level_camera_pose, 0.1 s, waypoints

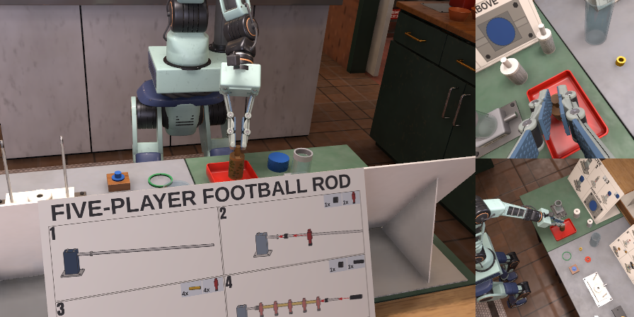R 42 562 1068, 3 73 -69, -100 0 -4, 12. Camera 686, 4 50 87, 100 -7 0
R510641517503573431400500496012

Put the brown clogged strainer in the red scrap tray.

R510646517503573431400500496007
